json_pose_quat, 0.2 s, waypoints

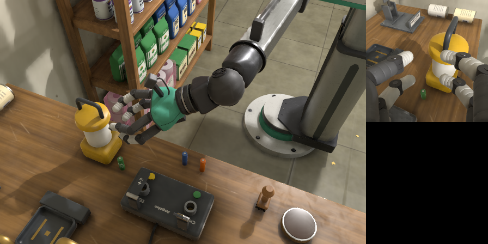R 379 1047 183, 82 35 -45, 40 -92 0, 34, tips 18 -25 146, 18 25 146, -18 25 146, -18 -25 146. Camera 77 1402 747, 25 -57 -78, -92 -40 0
{"arm": {"position": [0.379, 1.047, 0.183], "rotation": [0.105, -0.832, -0.173, -0.516], "gripper": 0.034, "thumb": [0.018, -0.025, 0.146], "index": [0.018, 0.025, 0.146], "middle": [-0.018, 0.025, 0.146], "ring": [-0.018, -0.025, 0.146]}}

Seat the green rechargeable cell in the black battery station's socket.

{"arm": {"position": [0.379, 1.047, 0.140], "rotation": [0.106, -0.826, -0.175, -0.525]}}
